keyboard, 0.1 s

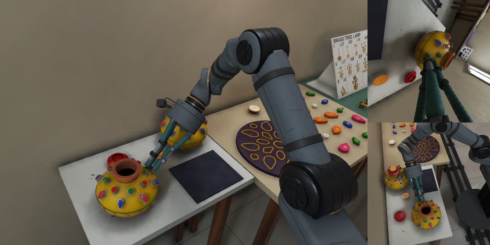R -51 570 569, -54 67 -50, 34 -37 -86, 14. Base. Camera 1426, 4 59 81, 100 -7 0

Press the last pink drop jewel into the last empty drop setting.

> a2 f2 s2 x14
